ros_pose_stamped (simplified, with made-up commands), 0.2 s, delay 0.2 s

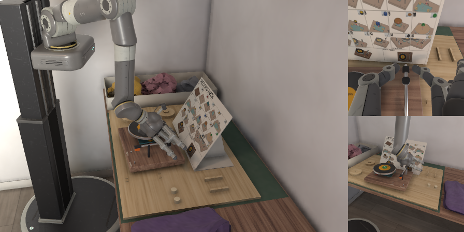R 564 -154 144, 71 26 -65, 31 -95 -4, 31, tips 0 -28 176, 30 124 157, 0 26 178, -30 122 160. Base. Camera 602 -1379 959, -3 87 -50, 100 5 3
pose: {position: {x: 0.5643, y: -0.1544, z: 0.1442}, orientation: {x: -0.898, y: -0.137, z: -0.411, w: 0.083}}
gripper: {position: 0.0311}
thumb: {thumb_x: 0.0000, thumb_y: -0.0285, thumb_z: 0.1763}
index: {index_x: 0.0303, index_y: 0.1241, index_z: 0.1573}
middle: {middle_x: 0.0000, middle_y: 0.0260, middle_z: 0.1782}
ring: {ring_x: -0.0303, ring_y: 0.1218, ring_z: 0.1596}
base: {forward: 0.0000, left: 0.0000, turn_left: 0.000}

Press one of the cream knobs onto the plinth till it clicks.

pose: {position: {x: 0.5669, y: -0.1934, z: 0.1627}, orientation: {x: -0.938, y: 0.024, z: -0.345, w: 0.011}}
gripper: {position: 0.0316}
thumb: {thumb_x: 0.0000, thumb_y: -0.0286, thumb_z: 0.1762}
index: {index_x: 0.0303, index_y: 0.1244, index_z: 0.1570}
middle: {middle_x: 0.0000, middle_y: 0.0261, middle_z: 0.1782}
ring: {ring_x: -0.0303, ring_y: 0.1258, ring_z: 0.1556}
base: {forward: 0.0001, left: 0.0000, turn_left: 0.000}
